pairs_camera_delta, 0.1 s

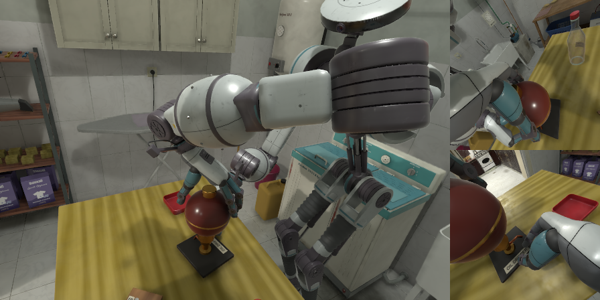R -44 259 818, 1 93 -36, -96 10 24, 11, tips 22 35 154, 24 78 154, 9 54 93. L -47 151 691, -8 89 45, -98 -17 14, 119, tips 21 19 149, 30 -134 152, 6 -133 153. Camera 639, 9 -89 -45

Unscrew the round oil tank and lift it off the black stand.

R: position x=+1 y=+10 z=+5 rotation rx=+0.4 ry=+0.2 rz=-0.5 grip=+2 thumb thumb_x=+0 thumb_y=-1 thumb_z=+0 index index_x=-2 index_y=+4 index_z=+1 middle middle_x=+0 middle_y=+0 middle_z=+0 | L: position x=-1 y=+3 z=+1 thumb thumb_x=+0 thumb_y=-5 thumb_z=+2 index index_x=+0 index_y=+5 index_z=+3 middle middle_x=+0 middle_y=+5 middle_z=+2
